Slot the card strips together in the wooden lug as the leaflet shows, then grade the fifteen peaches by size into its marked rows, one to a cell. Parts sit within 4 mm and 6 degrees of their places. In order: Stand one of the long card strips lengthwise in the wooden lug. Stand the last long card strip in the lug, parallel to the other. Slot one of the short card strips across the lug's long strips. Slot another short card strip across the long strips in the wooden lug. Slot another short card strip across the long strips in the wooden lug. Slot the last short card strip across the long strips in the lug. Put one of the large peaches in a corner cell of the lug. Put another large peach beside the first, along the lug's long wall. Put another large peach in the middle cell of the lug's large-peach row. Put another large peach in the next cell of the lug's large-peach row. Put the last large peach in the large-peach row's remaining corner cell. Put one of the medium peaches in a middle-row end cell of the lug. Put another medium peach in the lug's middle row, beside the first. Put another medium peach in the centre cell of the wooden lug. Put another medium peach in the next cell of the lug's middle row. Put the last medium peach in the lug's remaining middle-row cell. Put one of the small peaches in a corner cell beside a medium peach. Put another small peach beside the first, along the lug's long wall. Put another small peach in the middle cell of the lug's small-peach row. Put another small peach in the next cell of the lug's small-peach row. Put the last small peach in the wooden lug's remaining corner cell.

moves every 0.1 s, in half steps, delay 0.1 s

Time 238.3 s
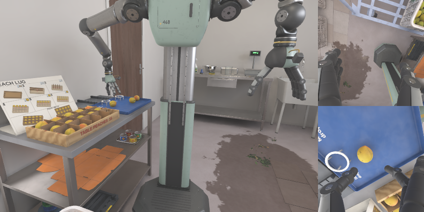C516 R410579609509599490564486424060t500460645i523599632m500538646r477602629e394465558 L598530400500600499402500519126t500576645i523426647m500426647r477426647e638406439

R502530509499502502500
hold
hold
hold
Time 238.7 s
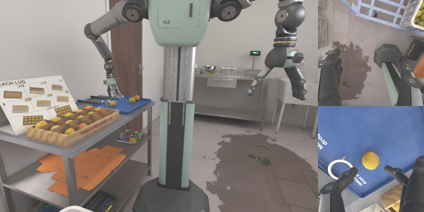C516 R410584610508599489562486423060t500460645i523599633m500538646r477602629e396468560 L598530400500600500402500519126t500576645i523426647m500426647r477426647e638406439

R502510501497500497500
R504520501493500494500
R504532501493500494500
R504542499495500497500t500502500m500498500
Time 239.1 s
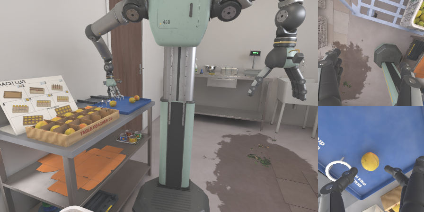C516 R410587610511598487562483423060t500460645i523599633m500538646r477602629e399471563 L598530400500600500402500519126t500576645i523426647m500426647r477426647e638406439

R505544497t500505500m500495500
R505534497t500508500m500491500
R503520497t500511500m500489500
R502508499500500500500t500508500m500492500
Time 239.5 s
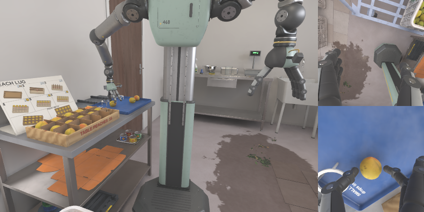C516 R411595610512598485562480424053t500464645i523599633m500534646r477602629e402475565 L598530400500600499402500519126t500576645i523426647m500426647r477426647e638406439

Rt500503499i500503497m500495499r500499501
Rt500507498i500501500m500487497r500496504
Rt500511497i500497502m500480494r500494505
Ri500495504m500481495r500494505
